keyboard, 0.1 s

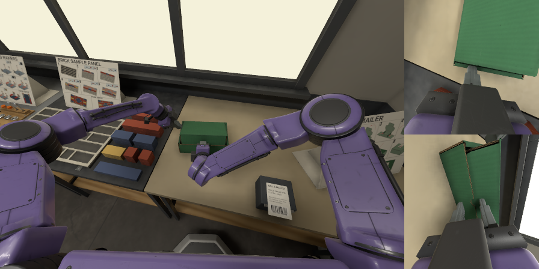R 4 541 378, 2 57 82, 2 -82 57, 38. L -119 539 512, 45 86 23, -3 27 -96, 0. Base. Head 2 50. Camera 1425, 0 76 65, 100 0 0

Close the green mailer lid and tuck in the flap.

R> r12 w4 k2 x8
